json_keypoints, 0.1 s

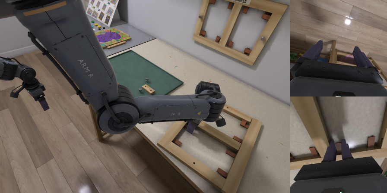R 407 -455 815, 0 0 -100, -100 -3 0, 21. L 61 269 694, 0 0 -100, 0 100 0, 94. Base. Camera -62 -555 1395, 57 44 -69, 66 -75 6
{"right": {"points": [406.3, -455.4, 934.5, 426.9, -454.8, 814.6, 386.2, -455.8, 814.5]}, "left": {"points": [60.7, 269.4, 814.1, 60.7, 326.4, 694.1, 60.7, 212.4, 694.1]}, "base": [0.0, 0.0, 0.000]}

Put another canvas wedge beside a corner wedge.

{"right": {"points": [405.7, -454.6, 943.5, 426.4, -454.0, 823.6, 385.6, -455.0, 823.5]}, "base": [0.2, 0.0, 0.000]}
